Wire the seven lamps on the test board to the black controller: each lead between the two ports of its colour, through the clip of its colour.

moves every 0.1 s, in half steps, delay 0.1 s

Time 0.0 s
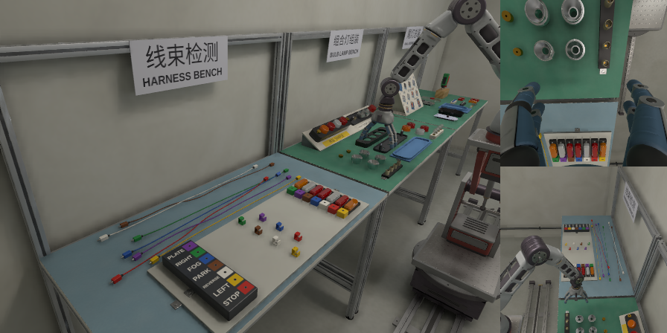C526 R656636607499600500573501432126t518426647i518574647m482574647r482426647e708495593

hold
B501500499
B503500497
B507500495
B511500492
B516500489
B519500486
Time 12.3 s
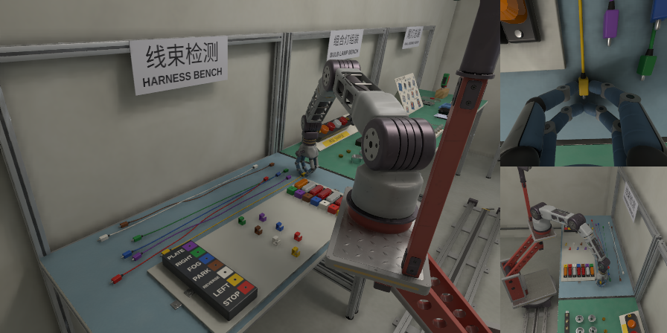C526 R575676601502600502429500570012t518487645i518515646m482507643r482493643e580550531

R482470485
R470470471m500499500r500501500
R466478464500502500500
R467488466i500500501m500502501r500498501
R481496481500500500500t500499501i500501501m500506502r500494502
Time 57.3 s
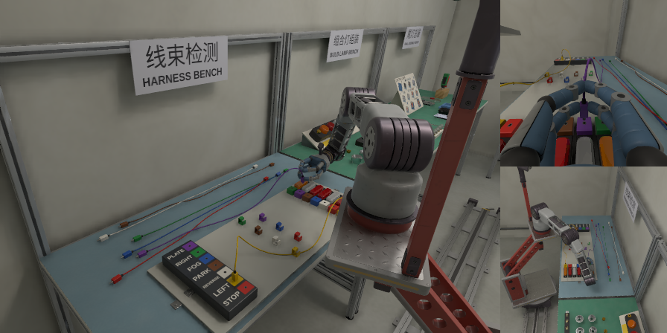C526 R561653548432512428427500569000t519498646i518506647m482511646r482489645e598575532

R493520495493500505500i500446442m500447449
hold
hold
R500498500
hold
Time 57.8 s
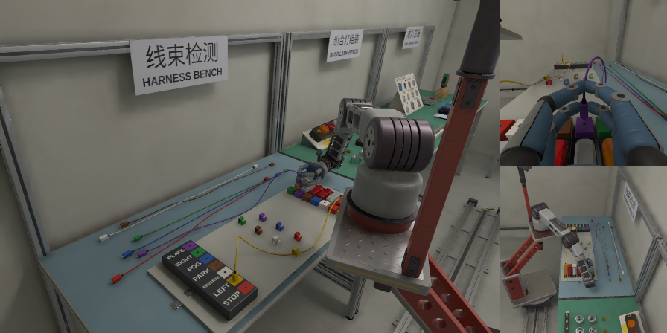C526 R560658547432505427427500568000t519498646i518506647m482511646r482489645e598583532

hold
hold
hold
hold
R500504500
R500508500
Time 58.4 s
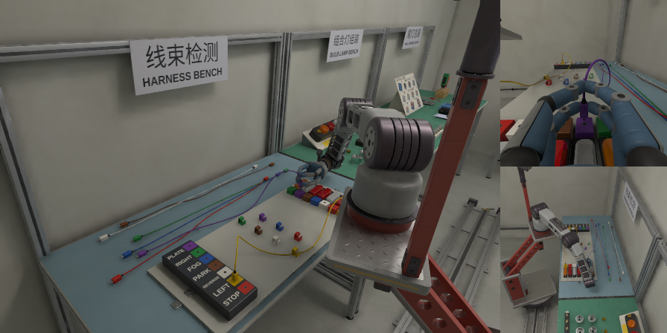C526 R560657547432505427427500568000t519498646i518506647m482511646r482489645e598582532

R500512500
R498512500
R496512497
R496510497
R498508498
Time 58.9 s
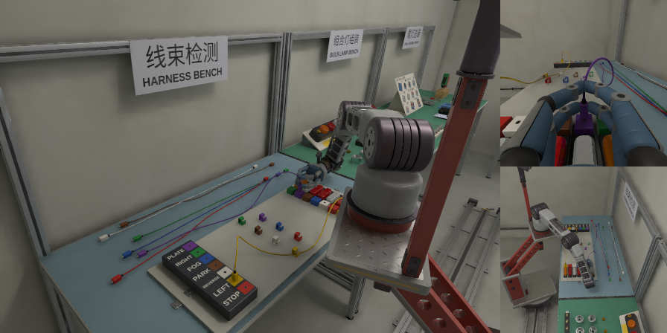C526 R559660546432505427427500568000t519498646i518506647m482511646r482489645e597585531

R502506500
R504506503
R504508503
R502510500
R502514500
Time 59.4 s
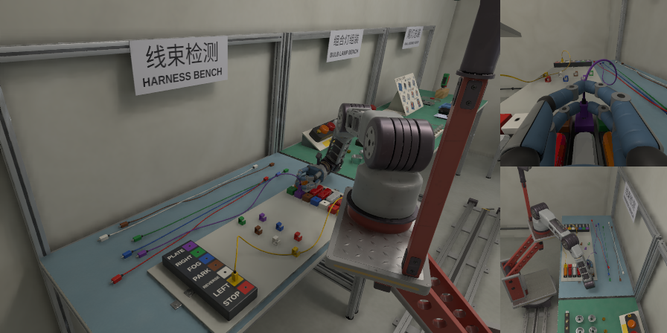C526 R560662547432505427427500568000t519498646i518506647m482511646r482489645e597587531

R502516500
R502516500
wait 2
R500508500
Rt499541464r500553450
R500504500t499533474i500453458m500454463r500546464
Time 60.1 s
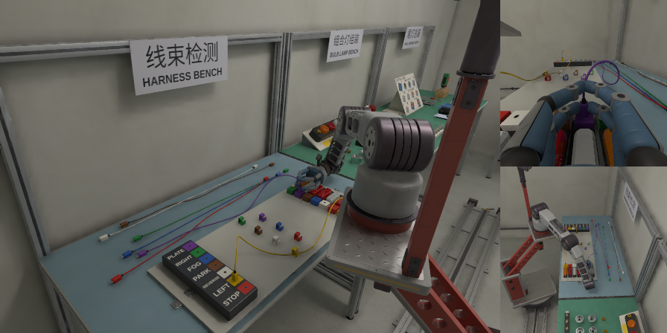C526 R560663547432504427427500568000t519498646i518506647m482511646r482489645e598590531

R500502500t500510492i500479486m500477488r500523488
R500500500t500490500i500505499m500500499r500499500
R502500500502500498500t500488501i500511500m500504501r500495501
R507492505507500495500i500513501m500504500
R512482512512500488500t500496501i500508502m500501501r500499501
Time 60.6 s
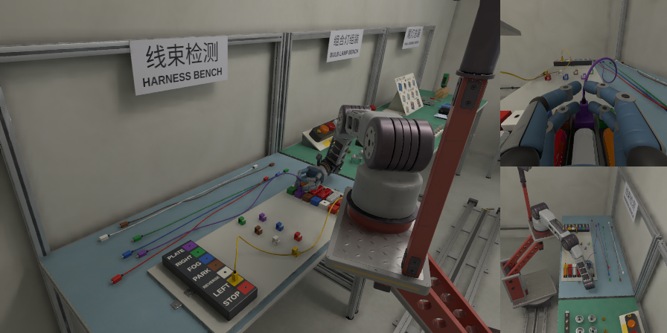C526 R560663547432506427427500568008t518488646i518511646m482515646r482486646e598589531

R517460521522496477500t500497500i500504500m500503500r500498500
R516440523533492471500i500501500m500501500
R502418512540484468500
R483408495540476468500
R467402482540468470500
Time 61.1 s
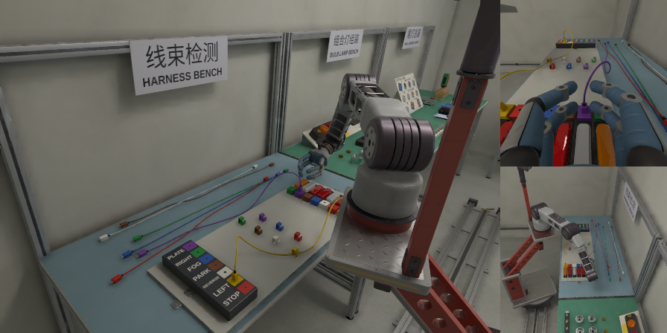C526 R563650551442538428422499563018t518484647i518517646m482517647r482483646e597561532

R463402478539466472500
R456408474541462476500
R450416469540460480500
R442430462535456486500
R436444457532454489500
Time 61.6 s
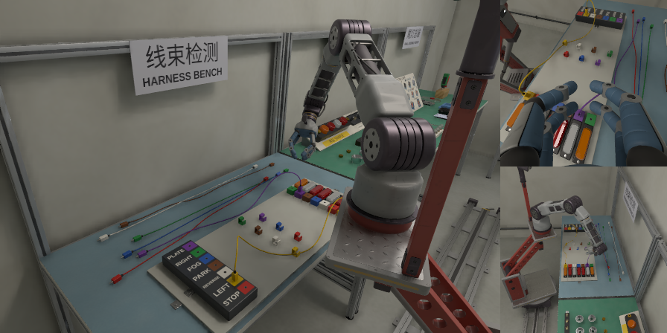C526 R553627544476573436406500535018t518483647i518517646m482517647r482483646e578519520

R430460456530452493500
R427470451527450496500
R422484448522446500500
R418492446520446501500
R418500446518446503500
